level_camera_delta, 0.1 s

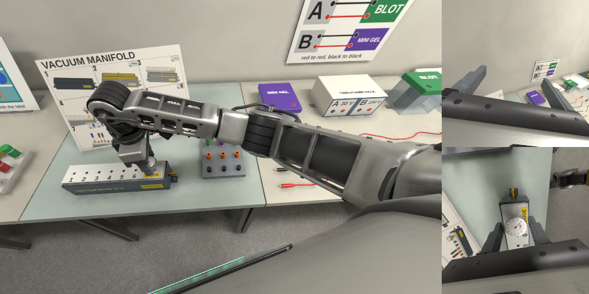R -198 424 255, 0 100 0, 20 0 -98, 50. L -204 -74 268, 40 7 92, 91 13 -40, 110. Base. Head -18 54. Camera 538, 0 81 59, 100 0 0

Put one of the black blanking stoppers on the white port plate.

R502471502500500500500 L500500500 B500500500
